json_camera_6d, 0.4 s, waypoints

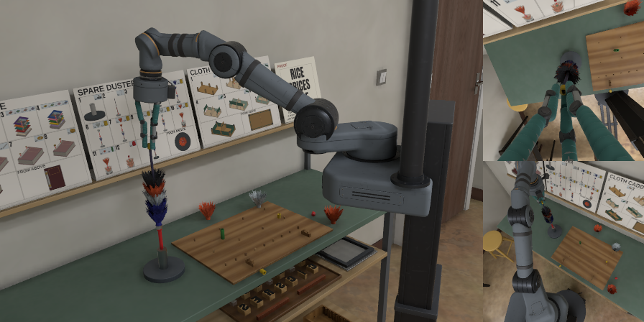R -279 -53 1437, -8 94 34, 33 -30 90, 14. Base. Camera 888, -4 -94 -35
{"arm": {"position": [-0.279, -0.053, 1.437], "rotation": [-0.942, -0.180, 0.284, 0.328, -0.297, 0.897], "gripper": 0.014}, "base": [0.000, 0.000, 0.000]}

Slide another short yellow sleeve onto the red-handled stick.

{"arm": {"position": [-0.278, -0.020, 1.449], "rotation": [-0.944, -0.127, 0.305, 0.329, -0.308, 0.892], "gripper": 0.013}, "base": [0.000, 0.000, 0.000]}
